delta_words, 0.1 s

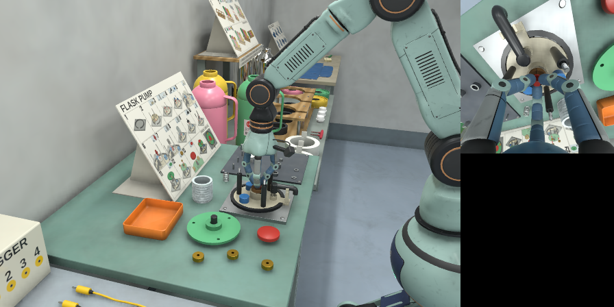R 83 504 937, -1 100 1, -95 0 -33, 7, tips 0 -11 146, 9 6 146, -11 6 146. Base. Camera 568, 1 41 91, 100 -1 0

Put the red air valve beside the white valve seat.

R close 7t500508496i490494494m509495495 B500500500
